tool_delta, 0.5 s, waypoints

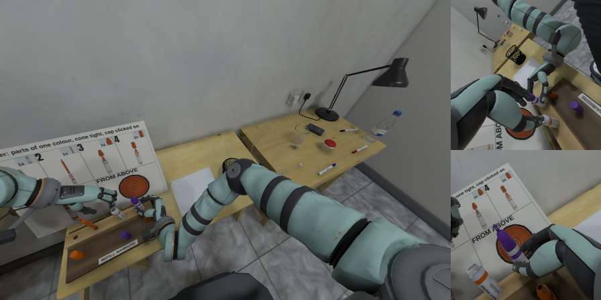R -261 545 212, -96 24 16, 16 0 99, 14, tips 12 26 104, 18 52 105, 3 53 105. L -317 451 166, 0 100 0, -86 0 -52, 30, tips 13 -18 105, 18 -60 105, 3 -60 105. Base. Camera 614, 6 74 67, 100 -8 0

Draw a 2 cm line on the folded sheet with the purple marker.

R539500491500500500486t502519493i499488495m500493497 L500500500500500500499t500500500i500501500m500500500
